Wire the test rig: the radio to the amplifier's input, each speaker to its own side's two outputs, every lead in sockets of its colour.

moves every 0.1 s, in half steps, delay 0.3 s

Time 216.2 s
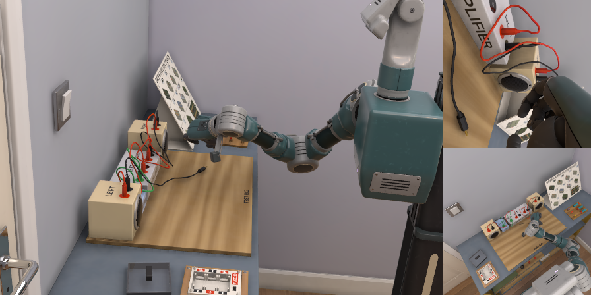C522 R491668659518571568406492533013t517527606i517567608m507543574r490541566l478539559e567670660

R501520506500514498500
R502508502
hold
hold
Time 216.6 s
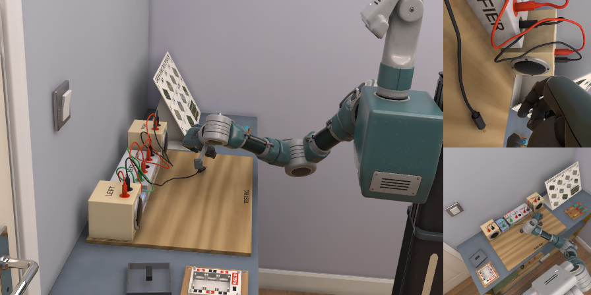C522 R491677663532572562414496551013t517527606i517567608m507543574r490541566l478539559e565671656

hold
R500512500
R500526500500498502500
R500544500500496502500
R500550498
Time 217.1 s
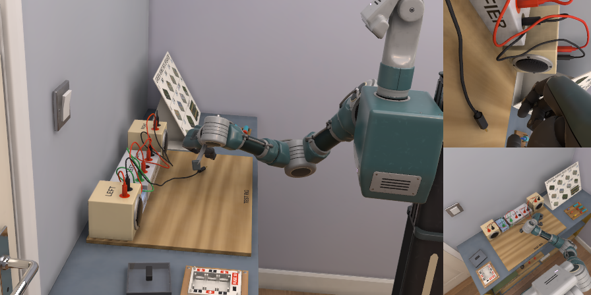C522 R492677663534572561415496552013t517527606i517567608m507543574r490541566l478539559e565672656

R500546498500498500500
R500534498
R500522498
R500514498
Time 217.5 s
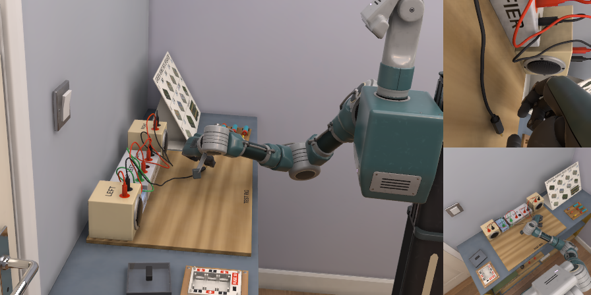C522 R491685663532572562414495551013t517527606i517567608m507543574r490541566l478539559e568674655

R502506498
hold
hold
R502500498
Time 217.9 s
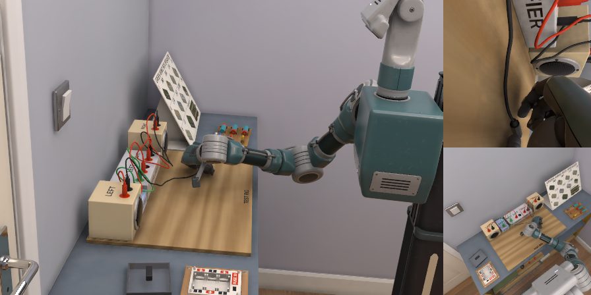C522 R491691663532572562414495550013t517527606i517567608m507543574r490541566l478539559e570676654

Rt501502501i500497500
Rt501504501i501495500
R502498498i501495500
R502498500i501495500
